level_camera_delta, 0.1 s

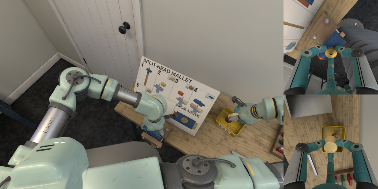R 410 825 323, -11 96 25, 95 2 32, 32, tips 0 -25 146, 21 12 146, -20 11 146. L 9 810 268, 0 100 0, 63 0 -78, 26, tips 0 22 146, 18 -10 146, -18 -10 147. Base. Camera 964, -5 87 49, 100 6 0

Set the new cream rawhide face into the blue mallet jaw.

R455506450510506511485t500515494i480490490m519489490 L500500500500500500485t499488495i488507494m515508493 B500500500
